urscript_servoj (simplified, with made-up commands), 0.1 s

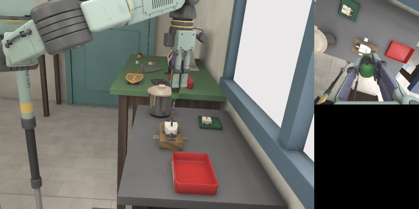R joints 35 106 -74 99 -71 103 29, 687 145 915, 0 0 -100, 64 -77 0, 28. Torso joints 545. Base. Camera 879 -623 1123, -29 89 -35, 94 33 6
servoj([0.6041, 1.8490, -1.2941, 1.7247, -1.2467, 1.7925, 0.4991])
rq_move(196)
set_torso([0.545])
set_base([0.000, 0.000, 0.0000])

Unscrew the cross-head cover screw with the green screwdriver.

servoj([0.5985, 1.8374, -1.2890, 1.7232, -1.2581, 1.7958, -0.0104])
rq_move(216)
set_base([0.000, 0.000, -0.0002])
